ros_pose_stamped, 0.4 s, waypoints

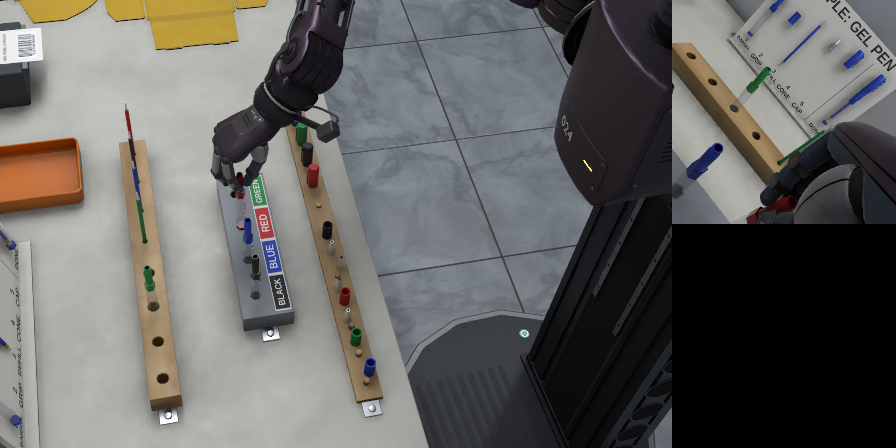R 514 -157 134, 4 0 -100, 99 17 4, 3, tips 13 30 105, 20 45 105, 5 46 106, -8 34 53, -18 33 48. Base. Camera 670 664 1146, -21 -57 -80, -96 27 6
pose: {position: {x: 0.5136, y: -0.1571, z: 0.1342}, orientation: {x: 0.645, y: 0.764, z: 0.011, w: 0.016}}
gripper: {position: 0.0028}
thumb: {thumb_x: 0.0131, thumb_y: 0.0300, thumb_z: 0.1046}
index: {index_x: 0.0203, index_y: 0.0446, index_z: 0.1054}
middle: {middle_x: 0.0052, middle_y: 0.0462, middle_z: 0.1056}
ring: {ring_x: -0.0081, ring_y: 0.0341, ring_z: 0.0530}
little: {little_x: -0.0181, little_y: 0.0328, little_z: 0.0484}
base: {forward: 0.0000, left: 0.0000, turn_left: 0.000}

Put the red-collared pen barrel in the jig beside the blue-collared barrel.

pose: {position: {x: 0.5132, y: -0.1569, z: 0.1299}, orientation: {x: 0.645, y: 0.764, z: 0.012, w: 0.016}}
gripper: {position: 0.0004}
thumb: {thumb_x: 0.0124, thumb_y: 0.0333, thumb_z: 0.1036}
index: {index_x: 0.0198, index_y: 0.0433, index_z: 0.1045}
middle: {middle_x: 0.0051, middle_y: 0.0437, middle_z: 0.1046}
little: {little_x: -0.0179, little_y: 0.0327, little_z: 0.0485}
base: {forward: -0.0001, left: 0.0000, turn_left: 0.000}
